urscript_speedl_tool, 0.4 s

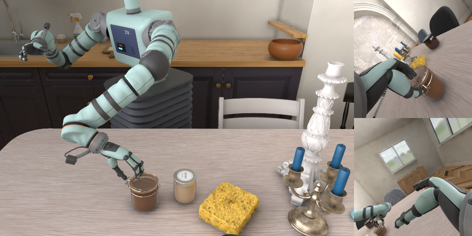R -517 262 1008, 72 19 -66, -67 -6 -74, 81, tips 13 -10 103, 18 89 104, 3 90 105. L -134 509 614, 38 92 -8, -89 38 24, 33, tips 13 -17 104, 18 -62 105, 3 -64 105. Camera 606, 0 47 89, 100 0 0

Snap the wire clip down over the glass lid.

speedl(in_tool([0.000, 0.000, 0.000, 0.00, 0.00, 0.00]), a=5) # right
rq_move(0) # right
set_thumb([0.000, 0.000, 0.000]) # right
set_index([0.000, 0.000, 0.000]) # right
set_middle([0.000, 0.000, 0.000]) # right
speedl(in_tool([-0.001, 0.006, 0.002, -0.18, 0.00, 0.00]), a=5) # left
rq_move(171) # left
set_thumb([0.000, -0.005, 0.003]) # left
set_index([0.000, 0.011, 0.003]) # left
set_middle([0.000, 0.018, 0.004]) # left
